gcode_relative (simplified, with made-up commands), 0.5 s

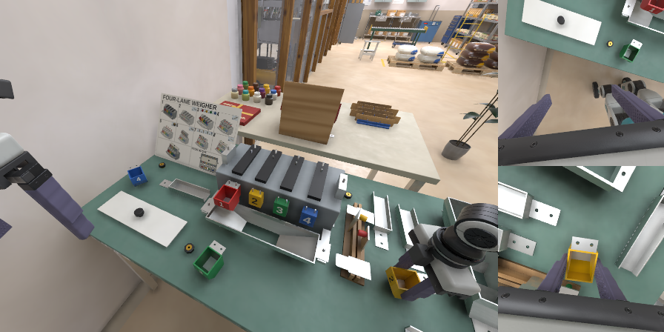R 332 -393 825, 0 -1 -100, -98 19 -1, 52. L 321 335 1090, 0 0 -100, 0 -100 0, 128. Base. Head 0 41. Camera 155 0 1367, 76 0 -65, 0 -100 0

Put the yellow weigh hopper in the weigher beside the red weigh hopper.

T1 G91 G1 X1.2 Y1.7 Z96.2 A0.0 B0.3 C0.5 S47.7
